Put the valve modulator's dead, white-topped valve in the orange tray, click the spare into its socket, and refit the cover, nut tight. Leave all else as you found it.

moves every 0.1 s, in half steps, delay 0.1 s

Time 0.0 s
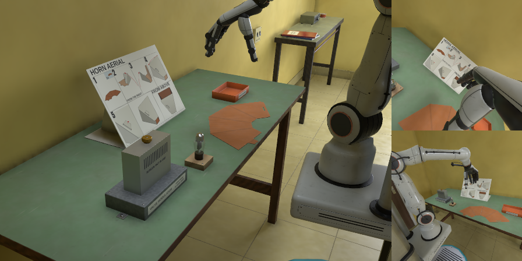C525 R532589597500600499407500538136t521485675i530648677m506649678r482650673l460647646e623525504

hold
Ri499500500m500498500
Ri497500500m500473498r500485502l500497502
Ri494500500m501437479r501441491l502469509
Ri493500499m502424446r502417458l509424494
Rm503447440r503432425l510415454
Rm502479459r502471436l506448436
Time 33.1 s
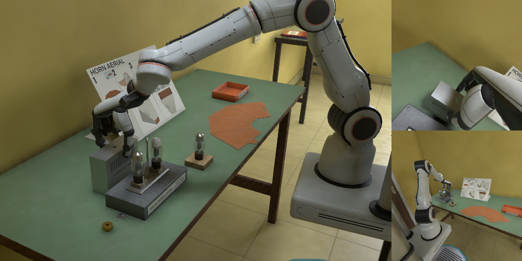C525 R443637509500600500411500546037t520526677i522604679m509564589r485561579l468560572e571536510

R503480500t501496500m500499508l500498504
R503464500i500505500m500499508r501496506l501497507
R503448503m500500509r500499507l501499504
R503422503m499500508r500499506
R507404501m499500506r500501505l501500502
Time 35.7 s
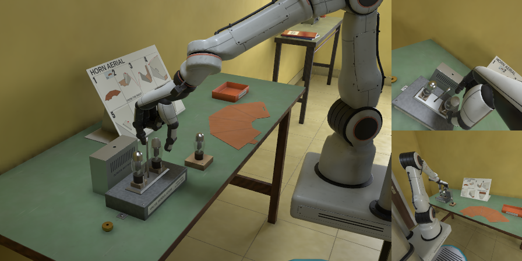C525 R473629505500600500411500546032t522529677i522603679m508562605r486557594l470555584e600526512

Rt500510500i500486500
Rt500510500
Rt500511500i501492499m500500501
Rt501507498i502488496m500500499r500500499l500500499
Rt502519492i504475490m500500495r500500496l500501497
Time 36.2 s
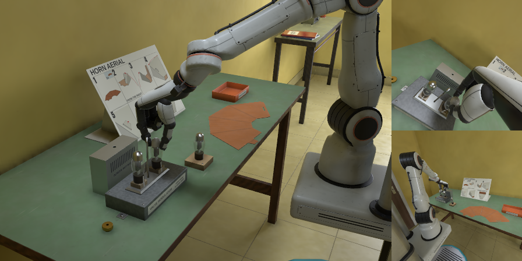C525 R473629505500600500411500546010t522544677i522588679m508562605r486557594l470555584e600526512

Rt503533486i506462483l501501496
Rt504538483i508459480m500500495r500500496l501501496
Rt504540484i507458481m500500496r500500496l501501497
R503494500i507458480m500500496r500500496l501501497
R503492503m500500496r500501496l500501497
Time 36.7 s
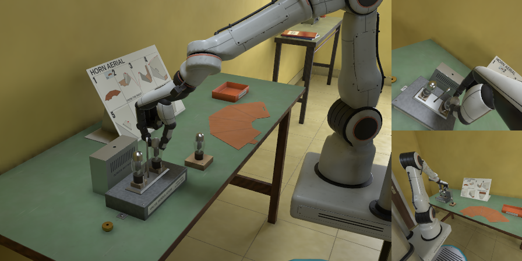C525 R473629505500600500411500546008t522545676i522585678m509563599r486557588l470557579e600526512

R503490503m500500496r500501496l500501497
R504486501m500500496r500501496l500501497
R504484501m500500496r500501496l500501497
R504484501m500501496l500501497
R503482503m500501496r499502498
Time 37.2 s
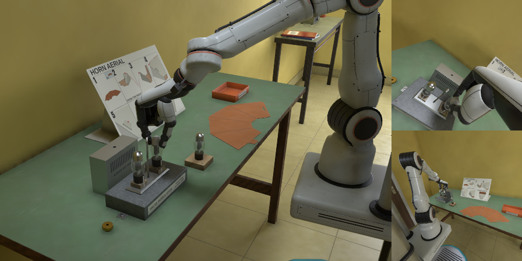C525 R473627505500600500411500546008t522544676i522585678m509563593r486558582l469559574e601526512

R503474503
R501474501
R501478501t505540483r500502499
R501486501
hold
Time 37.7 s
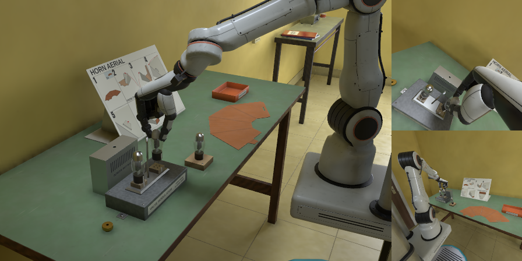C525 R473622506500600500411500546009t522544676i522585678m509564589r486560580l469559572e603525513

hold
hold
R503484500
R503464503
R504434510
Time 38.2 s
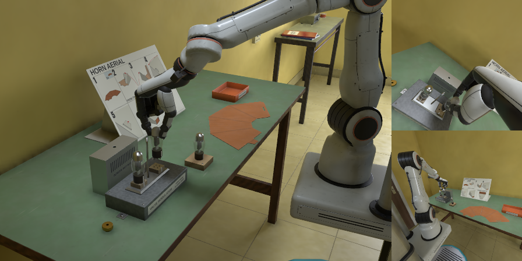C525 R473620505500600500411500546008t522545676i522585678m509564589r486561580l469559572e603525513

R509418522501500499500
R522438555503500497500
R534472586506500497500
R540494605507500496500
R540498605507500496500
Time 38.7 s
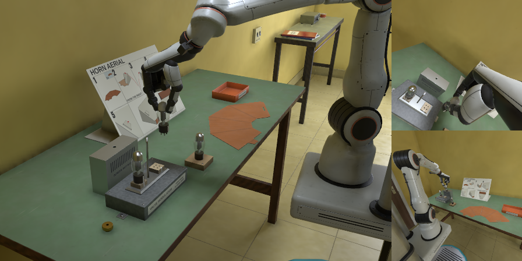C525 R478606519501600503411500546008t522545676i522585678m509564589r486561580l469559572e611524514

R540500605507500496500
R542500604508500497500
R540500605508502497500
R539498604508502497500
R539498604508500494500
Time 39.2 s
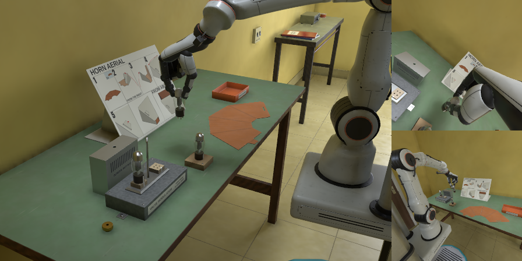C525 R489606548504600508411500546008t522545676i522585678m509564589r486561580l469559572e619524514

R542500604508500494500
R542500604510502496500
R540498602508502497500
R539498604508500497500
R539500604510500496500
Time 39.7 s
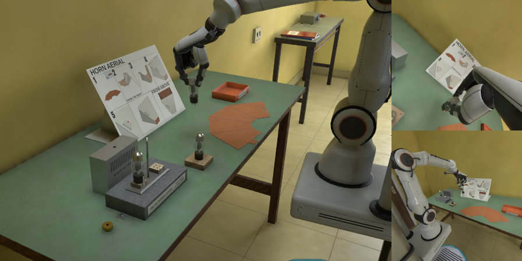C525 R499606576508599514411500546008t522545676i522585678m509564589r486561580l469559572e619524513

R540500605510500496500
R539500604510500496500
R539502604508500497500
R539508604508502497500
R539512604510502496500
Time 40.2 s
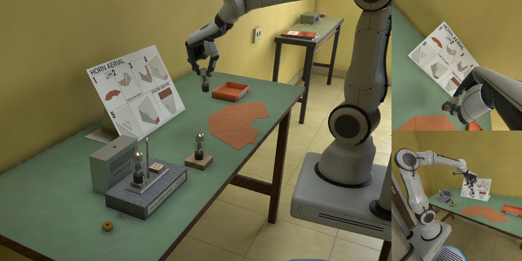C525 R509607606511597520411500545008t522545676i522585678m509564589r486561580l469559572e614524516

R539516601510500496500
R540520602510500496500
R539524601510500496500
R538526600510500496500
R536528598511500497500
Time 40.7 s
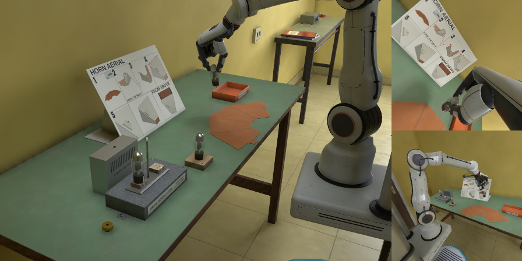C525 R519612634515595527411501546008t522545676i522585678m509564589r486561580l469559572e606526526

R536530598511500497500
R539530598510500496500
R537528597510500496500
R538528600511500497500
R536530598511500497500
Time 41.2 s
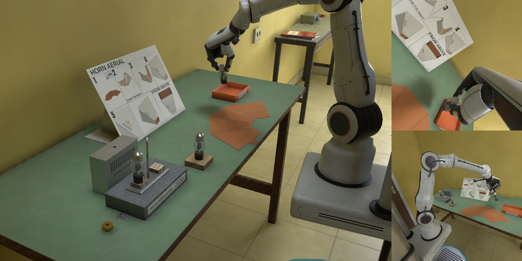C525 R529620661518592533411501545008t522545676i522585678m509564589r486561580l469559572e600530541

R536530598511500497500
R536528595510500496500
R535528597511500497500
R535528594511500497500
R532526586510500496500
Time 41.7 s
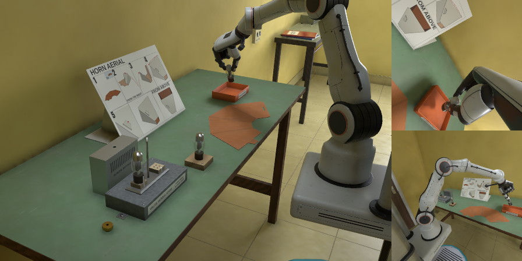C525 R539628689521589540411501546008t522545676i522585678m509564589r486561580l469559572e596538558

R521516562508500497500
R512510539
R505502515
hold
hold
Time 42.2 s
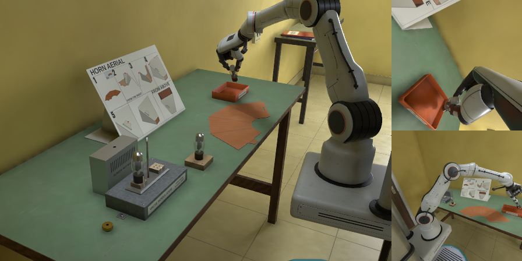C525 R544633702523587543411501546008t522545676i522585678m509564589r486561580l469559572e595546569

R497496497503500500500
hold
R501504496t504533487i507465484
R506516494503504500500t503526491i505471489m500500499r499501499
R507534496501506501500t503519494i504478492l500501499
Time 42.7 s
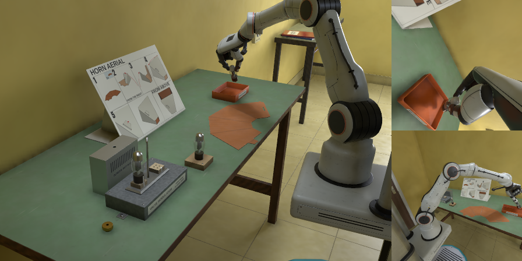C525 R544633702523586544411500546009t522544676i522585678m509564589r486561580l469559572e595545569

R503548497501504501500t502515496i503483494
R500548494500502500500t501513497i502485496
R497536489497500503500t501511497i502487496m500500501l501499501
R494522486493500504500t501510498i501489497
R494516483489500506500t501509498i501490497
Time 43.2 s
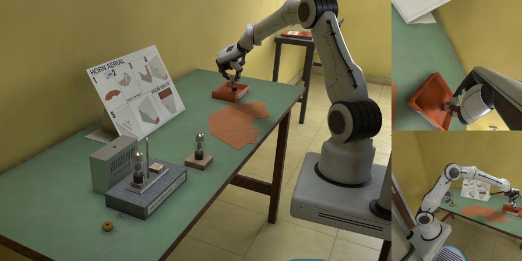C525 R544645701523587543413499549010t522543676i522585678m509564588r485562579l469560572e594547570

R493514482487500507500i501491497
R494512483486500509500t501508498
R493512485486500509500i501492498
R494516486486500509500
R495518487486500509500i501493498
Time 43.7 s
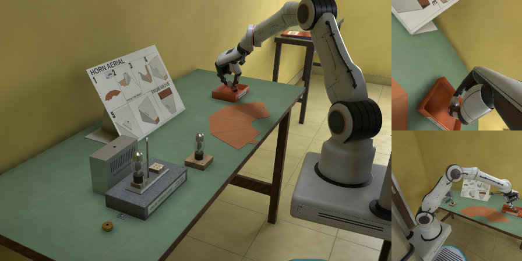C525 R541649696517593532413500549011t522543676i522585678m509564589r485562579l469559572e594549572

R497518489486500509500
R496516490486500509500
R497518492487500507500
R498518493490500507500
R500518494492500506500
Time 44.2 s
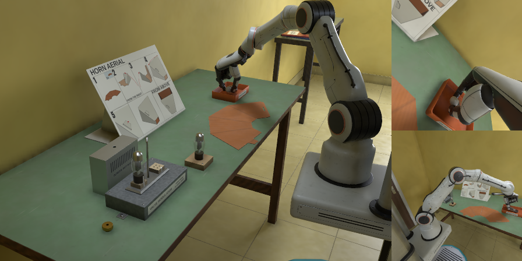C525 R540655693511597520413500549010t522543676i522585678m509564589r485562579l469559572e595553577

R500512497493500504500
hold
hold
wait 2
R501498496
R501498493
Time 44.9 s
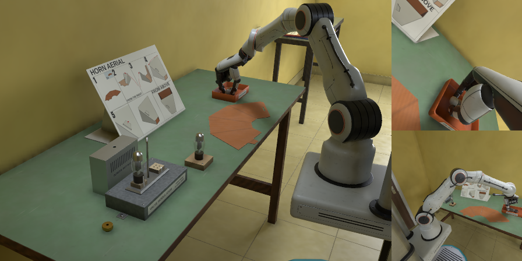C525 R539658693508598516413499549010t522543676i522585678m509564589r485562579l469559572e595555579

hold
hold
hold
R500496497t500504499i500496499
R500494497t500501500i500499500
Rt500499500i500501500l500500501
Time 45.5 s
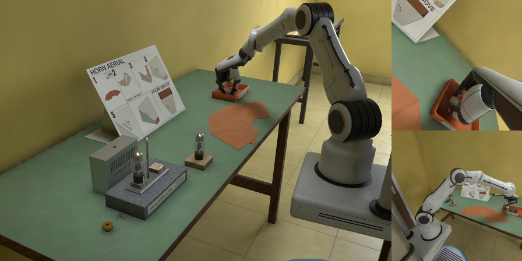C525 R540658692508598516413499549011t522543676i522586678m509564589r485562579l469559572e595554578

R500494497t500498500i500501500l500500501
R500494497t500498500i500502500l501500500
Rt500498500i499503500l501500500
R503494497t500493500i499510500m500500503r500499502l500499502
R503492497t500489500i500513499m500498509r500497508l501497507
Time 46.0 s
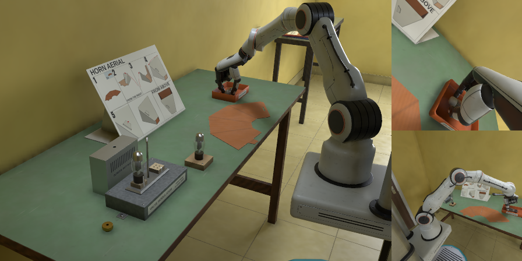C525 R539657692508598516413499549016t522539676i522589679m509564589r485562579l469559572e595554578

R503484497t500493500i500510499m500499506r500498505l501498505
R500476497t500498500m500499509r500498508l502498508
R500460497m500501505r500500505l501499506
R500452492m500500503r500501504l501499505
R494452463m500500503r500500503
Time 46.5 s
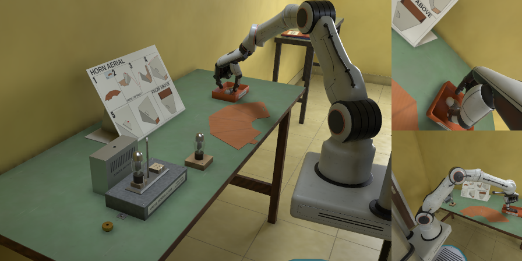C525 R539651692508598516413499549029t522532677i522601678m509563601r485559590l469556583e596553577

R484460430496500502500
R478460410m500500503l500500501
R478462404496500502500m500500503r500499501
R478462399496498502500r500499501
R479460400493498502500r500499501l501500500
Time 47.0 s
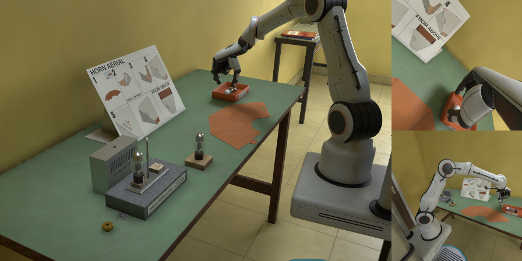C525 R535640672507599514413499549029t522532677i522601678m509562605r486558593l469555585e597541563

R478460399
R478464401493500502500
R478470399493498502500
R477476400493498502500
R475482396
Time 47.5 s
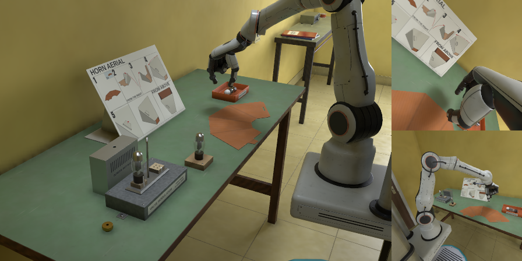C525 R529631646505599511412499548029t522532677i522601678m509562605r486557593l470555585e602530543

R475488396493500502500
R476492394
R478492396493498502500
R478492396
R478494399494498503500
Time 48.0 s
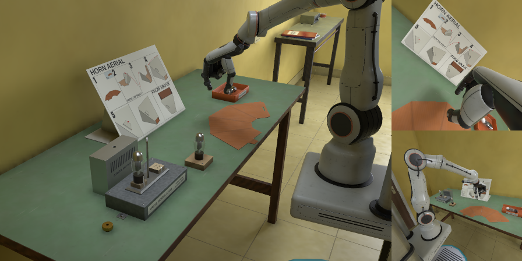C525 R523628617503600508412499548029t522532677i522601678m509562605r486557593l470555585e608525525

R477494397494500503500
R475494399493500502500
R474494397493498502500
R477494397493498502500
R477494397
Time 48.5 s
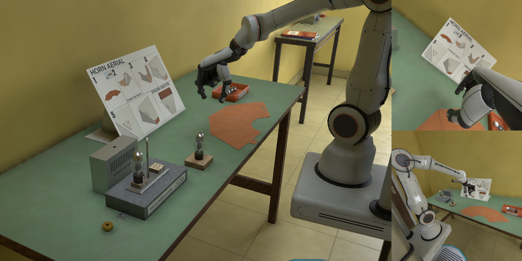C525 R516626589501600504412499547029t522532677i522601678m509562605r486557593l470555585e618524512

R477496397494498503500
R477500397
R475504396
R474508397496500502500
R474512397
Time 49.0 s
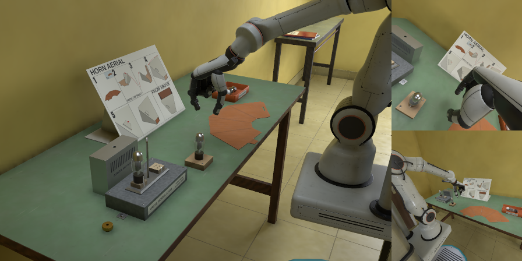C525 R510626562500600503412499547029t522532677i522601678m509562605r486557593l470555585e629526508

R477512403
R480512411
R483510434
R491508458
R497504480
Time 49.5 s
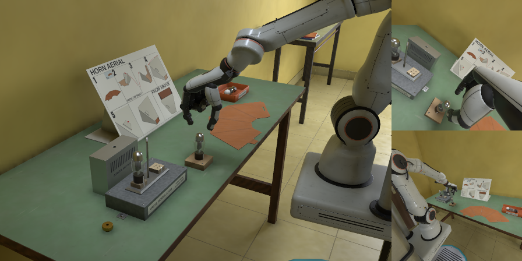C525 R505629539500600502412499547029t522532677i522601678m509562605r486557593l470555585e632526512

hold
R500500500
hold
hold
hold
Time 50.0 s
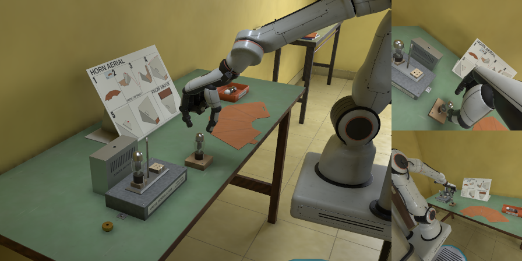C525 R505630538500600501412499547029t522532677i522601678m509562605r486557593l470555585e632526513

R500500503
R502500504
hold
hold
hold
R500512503499500499500
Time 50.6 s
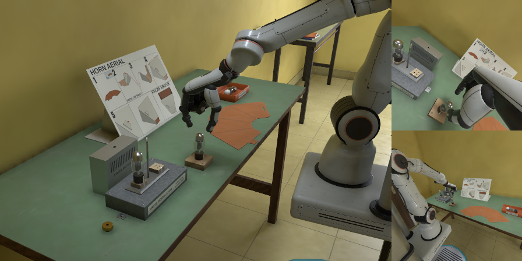C525 R505630538500600501412499547029t522532677i522601678m509562605r486557593l470555585e632526513

R502524504496498499500
R502536504
R503538503
R501536501
R500526500
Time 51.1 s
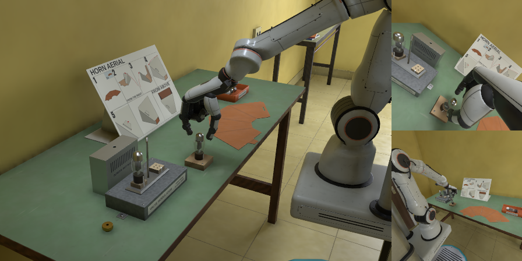C525 R505638538501600499411501546029t522532677i522601678m509562605r486557593l470555585e628525513

R503514500
hold
R501498501
hold
hold
hold
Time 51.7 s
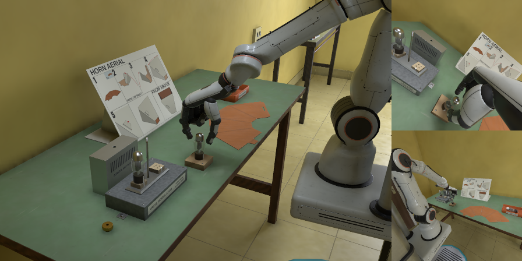C525 R505640538500600499411501546029t522532677i522601678m509562605r486557593l470555585e626525513

Rt500505500i500496500
Rt500511500i500490500
Rt500511500i500489500
Rt499511500i500489500
Rt500510500i501489500
Rt500507498i501492498m499500499r500500499l500500499
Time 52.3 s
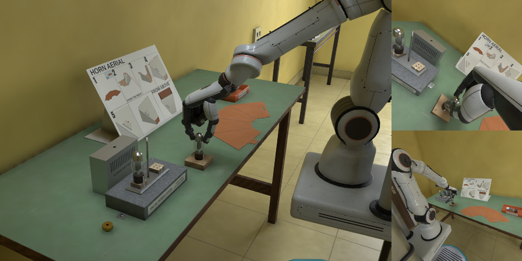C525 R505640538500600499411501546010t521544677i522589678m509562605r486557593l470555585e626525513

Rt503522492i504478492m500500495r500500496l501501497
Rt504537484i506465484r500500496l501501496
R500494500t505540483i507464483m500500495r500500496l501501496
R500484500t505541483i501460481m500500496r500500496l501501496
R500468500t509540483m500500496r500501496
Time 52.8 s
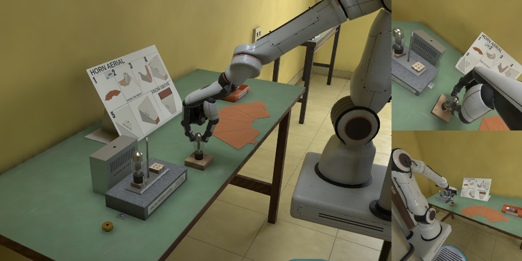C525 R505640539500600499411500546006t517547675i527586678m509562599r486557589l470556580e626525513

R501454501t511541483i505462483m500500496r500501496l500501497
R501436501m500500496r500501496l500501497
R501416501t511541483i505461482m500500496r500501496l500501497
R490408490m500500496r500501496l500501497
R472418471t510541482m500501496l500501497
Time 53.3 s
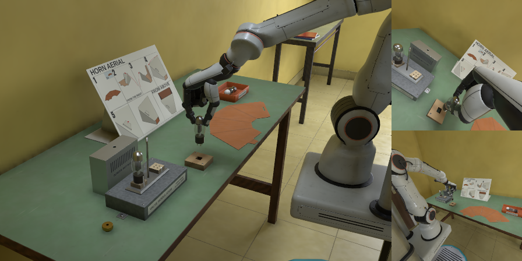C525 R505623538500600499411500546007t520546676i523587678m509563593r486559582l469558575e633526512

R452446452r499502498
R436478436
R429500429
R429506427500500500500
R429506427
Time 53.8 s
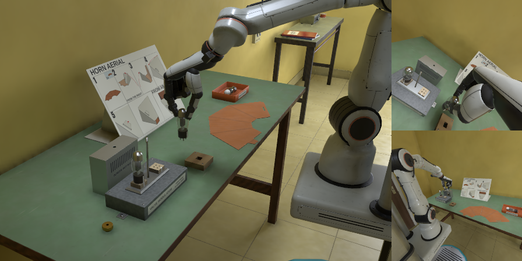C525 R490614523501600500411501546007t524547676i523587678m509564590r485560580l469559572e624525515

R429506427
R439514436
R455530454t504541483r500501499
R474538472
R490534490
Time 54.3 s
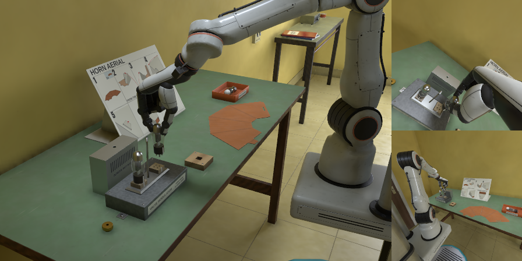C525 R474620506502600501411501546007t524547676i523587678m509564590r486561580l469559572e604525513

R499522499
R503510503
hold
hold
hold
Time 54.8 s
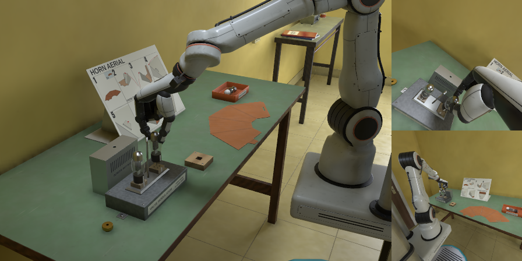C525 R473624505500600500411500546007t524547676i523587678m509564590r486561579l469559572e602525512

hold
hold
hold
R504498501t503541482
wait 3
R501498501499498501500
R501500501499496501500
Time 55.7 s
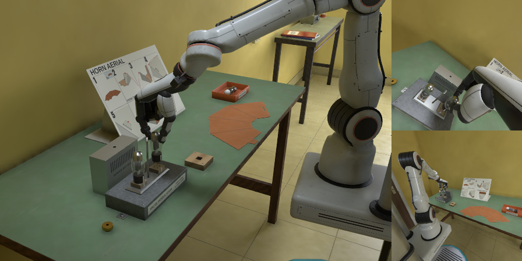C525 R473624505500600500411500546007t524547676i523587678m509564590r486561579l469559572e602525512

R503502503496490502500
R503504503496484502500
R504504504496486502500
R503506503
R501508501499498501500
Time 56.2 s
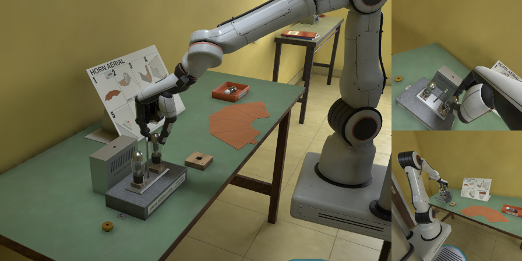C525 R474625505500600497407501537007t524547676i523587678m509564590r486561579l469559572e603525513

R503510500
R501510501499500501500t503540483
R501510501
R503510503
R504510501
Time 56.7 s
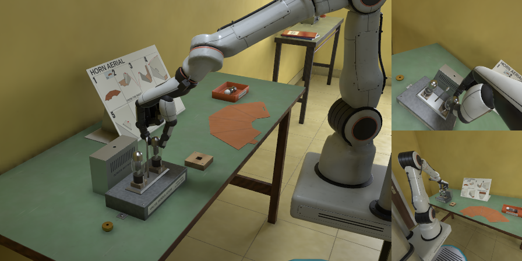C525 R473628505499600496407501536007t523547676i522587678m509564590r486561579l469559572e603525513

R503510500
R501498501
hold
hold
hold
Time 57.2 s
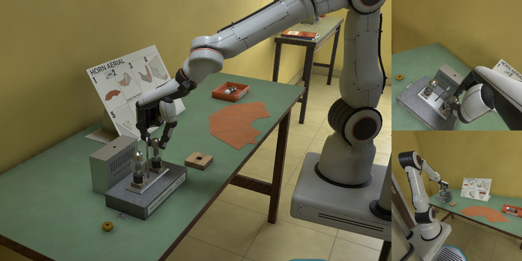C525 R474629505499600496407500537007t523547676i522587678m509564590r486561579l469559572e602525513

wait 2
R503506500
R503512500
R503518500
R501522501
R503526503
hold
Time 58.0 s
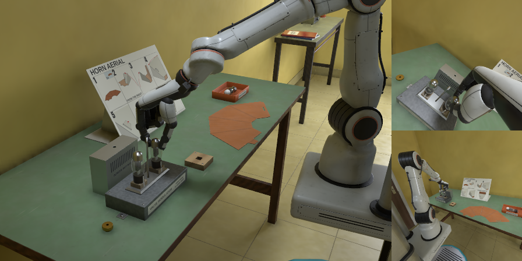C525 R473629505498600496407500536007t523547676i522587678m509564590r486561579l469559572e602525513

R503516500
R503508500
R501500501
R501492501
R503492500
